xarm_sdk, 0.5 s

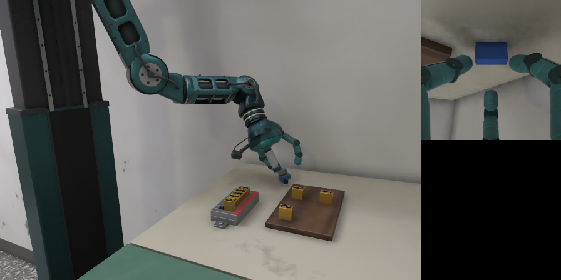R 370 373 860, 35 44 -83, -42 87 28, 49, tips 0 -33 153, 28 16 152, -29 16 153. Camera 745 -367 1129, -64 73 -22, 76 65 -4
arm.set_servo_cartesian([370.0, 372.8, 860.5, 161.4, 29.1, -163.6])
arm.set_gripper_position(282)
arm.move_thumb(0.0, -32.8, 152.5)
arm.move_index(28.4, 16.4, 152.4)
arm.move_middle(-28.6, 16.5, 153.0)

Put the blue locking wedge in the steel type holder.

arm.set_servo_cartesian([369.9, 372.2, 854.3, 161.4, 29.1, -163.6])
arm.set_gripper_position(207)
arm.move_thumb(0.0, -25.1, 152.5)
arm.move_index(22.8, 13.5, 152.3)
arm.move_middle(-22.2, 13.2, 152.3)
